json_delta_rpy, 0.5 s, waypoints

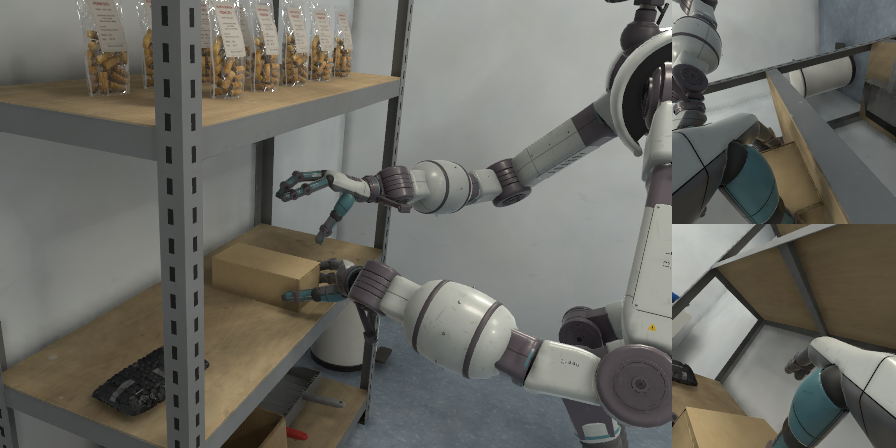R 788 216 169, 52 58 -63, 43 47 78, 119, tips 21 -14 152, 30 130 154, 6 130 154. L 745 293 41, 94 -1 -34, 1 100 -1, 99, tips 22 1 154, 30 -119 155, 5 -119 154. Camera 274 1335 601, 34 -88 -34, -92 -39 7

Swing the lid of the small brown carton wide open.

{"right": {"position": {"x": 6.9, "y": 30.2, "z": -37.0}, "rotation": {"roll": 7.4, "pitch": -6.9, "yaw": -1.2}, "thumb": {"thumb_x": -0.1, "thumb_y": 0.1, "thumb_z": 0.0}, "index": {"index_x": 0.0, "index_y": -0.1, "index_z": 0.1}, "middle": {"middle_x": -0.1, "middle_y": -0.1, "middle_z": 0.0}}, "left": {"position": {"x": 0.3, "y": -0.1, "z": -0.1}, "grip": 0.71, "thumb": {"thumb_x": 0.2, "thumb_y": -22.0, "thumb_z": 1.1}, "index": {"index_x": -0.5, "index_y": 13.5, "index_z": 1.8}, "middle": {"middle_x": 0.2, "middle_y": 10.7, "middle_z": -0.2}}}
